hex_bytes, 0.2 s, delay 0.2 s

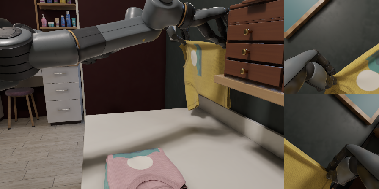R 239 8 669, 63 77 15, 75 -64 17, 0, tips 15 38 124, 24 50 125, 6 52 126, -13 48 121. L 175 8 937, 63 76 15, -75 64 -17, 0, tips 16 -37 124, 24 -52 125, 6 -51 126, -13 -48 121. Base. Camera 310, 0 24 97, 100 1 0

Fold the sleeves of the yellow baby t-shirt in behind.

7F87757F1800800800FFF8008008008008008008008008008008008007FE8827F6800800800FFF800800800800800800800800800800800800800800800
